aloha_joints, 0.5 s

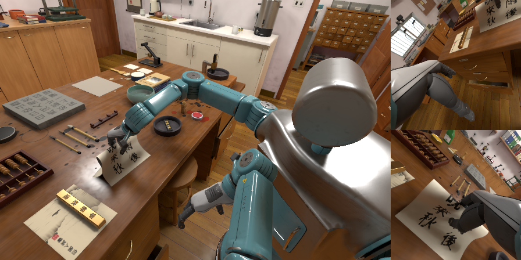R joints 115 56 -100 100 57 -86 91, 623 -366 64, 0 1 -100, 71 -71 0, 8, tips 16 40 122, 21 61 124, 5 66 124. L joints 106 4 -82 128 60 -116 114, 403 -27 92, 0 0 -100, -100 0 0, 96, tips 15 12 123, 21 -106 124, 4 -106 125. Torso joints 138. Camera 544 214 607, -28 -74 -61, -95 29 9
[1.851, 0.066, -1.430, 2.230, 1.054, -2.024, 1.993, 1.00, 0.015, 0.012, 0.123, 0.021, -0.106, 0.124, 0.004, -0.106, 0.125, 2.011, 0.983, -1.739, 1.752, 0.991, -1.495, 1.595, 0.09, 0.016, 0.040, 0.122, 0.021, 0.061, 0.124, 0.005, 0.066, 0.124, 0.138]

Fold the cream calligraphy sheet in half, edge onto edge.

[1.851, 0.066, -1.431, 2.230, 1.053, -2.023, 1.992, 1.00, 0.015, 0.012, 0.123, 0.021, -0.106, 0.124, 0.004, -0.106, 0.125, 2.053, 0.985, -1.754, 1.884, 0.796, -1.604, 1.690, 0.02, 0.016, 0.043, 0.121, 0.021, 0.057, 0.123, 0.005, 0.064, 0.124, 0.138]
